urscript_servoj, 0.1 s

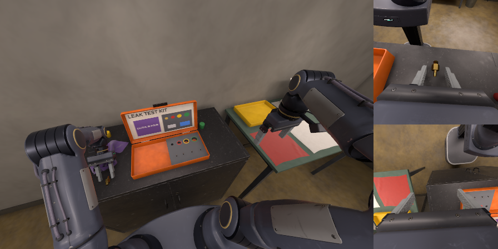R joints 30 -16 2 98 -17 88 -29, 255 -423 270, 0 0 -100, 0 100 0, 110. L joints -6 54 -27 75 -5 95 -8, 412 289 25, -70 -1 -71, -1 100 0, 46. Torso joints 533. Base. Camera 51 -23 650, 68 -20 -70, -28 -96 0
servoj([0.5291, -0.2716, 0.0311, 1.7086, -0.2974, 1.5347, -0.5129]) # right
rq_move(0) # right
servoj([-0.1074, 0.9363, -0.4720, 1.3151, -0.0943, 1.6535, -0.1476]) # left
rq_move(149) # left
set_torso([0.533])
set_base([0.000, 0.000, 0.0000])

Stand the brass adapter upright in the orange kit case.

servoj([-0.1057, 0.9330, -0.4723, 1.3556, -0.0965, 1.6142, -0.1458]) # left
set_base([0.000, 0.000, 0.0002])
